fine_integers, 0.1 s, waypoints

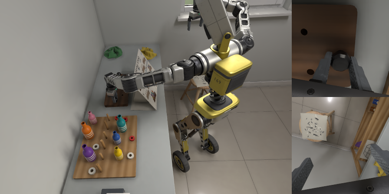R 498 -238 362, 0 0 -100, 0 100 0, 110. L 401 547 57, 0 1 -100, -76 65 0, 32. Base. Camera -506 743 1003, 62 -31 -73, -49 -87 -5
49839,-23794,36218,-6,31414,-8,11000,40106,54744,5708,-13034,28528,51,3233,0,0,0

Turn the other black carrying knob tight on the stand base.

49826,-23842,36210,-3,31413,1,11000,40118,54706,5779,-8977,30077,163,2236,-3,-4,-2
